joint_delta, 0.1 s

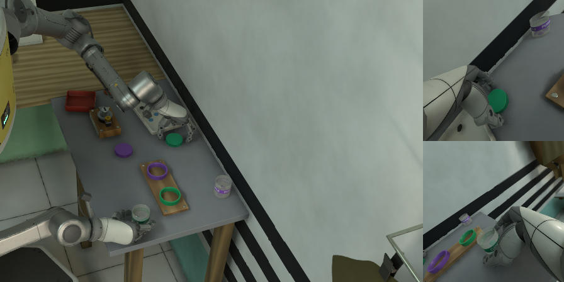R joints -18 13 -34 113 -24 -25 100, 471 -72 833, 44 77 -46, 87 -50 0, 41, tips 12 11 134, 16 90 136, 7 47 80, -10 43 72. L joints 22 54 -54 113 13 -65 72, 577 291 818, 0 0 -100, -100 -8 0, 70, tips 12 -8 134, 25 -95 136, 7 -94 135, -11 -44 71. Torso joints 788. Camera 455 -1177 2162, 12 73 -67, 99 -6 12

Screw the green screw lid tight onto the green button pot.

R501489504481496513497495t500501500i500497500m500500500r500500499 L500499500497499502500501t500500500i500500500m500500500r500500500
